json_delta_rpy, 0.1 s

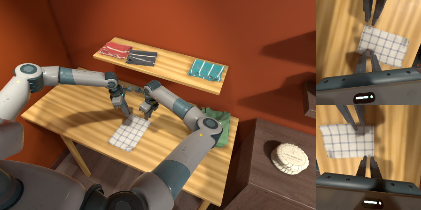R 682 -139 91, 8 15 -99, 91 -42 1, 14. L 685 -14 94, 5 -23 -97, -98 -20 0, 16. Base. Camera -9 -333 983, 66 13 -74, 21 -98 2

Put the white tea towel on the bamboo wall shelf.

{"right": {"position": {"x": -0.4, "y": 0.8, "z": -1.8}, "rotation": {"roll": -0.1, "pitch": 0.8, "yaw": -2.1}}, "left": {"position": {"x": 4.9, "y": -1.2, "z": -1.6}, "rotation": {"roll": -0.6, "pitch": 0.8, "yaw": 0.5}}}
